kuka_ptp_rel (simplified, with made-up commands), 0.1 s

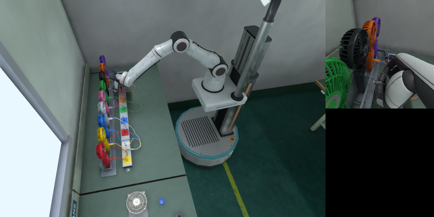R joints 4 46 84 133 -55 -15, 794 -200 59, 47 -9 -88, -20 -98 0, 0, tips 25 54 153, 26 82 157, 10 64 89, -15 61 79, -31 60 72. Torso joints 480. Base. Camera 689 956 1137, -15 -62 -77, -97 25 -1

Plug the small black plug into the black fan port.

SET_thumb({thumb_x -0.6, thumb_y 1.0, thumb_z -0.9})
SET_index({index_x -0.6, index_y -0.9, index_z 0.0})
